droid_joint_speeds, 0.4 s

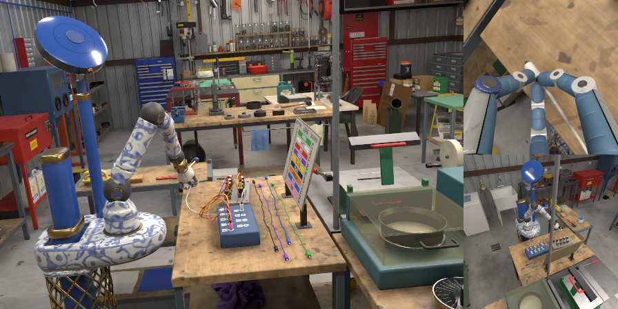R joints -9 27 47 129 57 -4 66, 328 409 948, 17 58 -80, 26 -81 -53, 6, tips 0 -17 146, 8 0 142, -7 0 142. Torso joints 542. Base. Camera 471 -1662 1685, 3 96 -27, 100 -6 -7

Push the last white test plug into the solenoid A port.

[-1.89, -0.39, -2.02, -0.16, -0.42, 0.55, 0.50, 0.95, 0.000, 0.000, 0.000, 0.000, 0.000, 0.000, 0.000, 0.000, 0.000, 0.000, 0.000, 0.000, 0.000]
